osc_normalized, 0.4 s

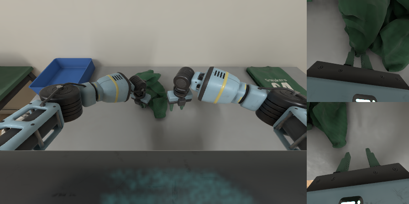R 474 -125 103, 0 0 -100, 17 -99 0, 47. L 559 66 15, 12 -7 -99, -47 -88 0, 19. Base. Head 0 52. Camera 102 0 626, 62 0 -78, 0 -100 0

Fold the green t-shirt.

[0.000, 0.000, 0.000, 0.000, 0.000, 0.000, 0.13, 0.000, 0.000, 0.000, 0.000, 0.000, 0.000, 0.80, 0.000, 0.000, 0.000, 0.000, 0.000]
